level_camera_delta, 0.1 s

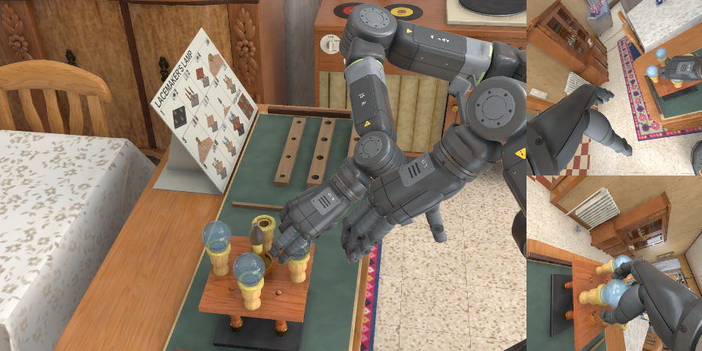R 15 776 786, -41 89 21, -72 -17 -67, 67, tips 15 6 124, 24 88 125, 7 88 125, -10 40 66, -22 39 60. L 140 562 579, 0 100 0, 100 0 4, 96, tips 15 12 123, 21 -106 124, 4 -106 125, -13 -107 122, -28 -104 102. Base. Camera 994, -4 61 79, 100 6 0

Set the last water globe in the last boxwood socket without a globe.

R501471502500500500501t500500500i500500500m500500500r500500500l500500500 L500500500 B500500500
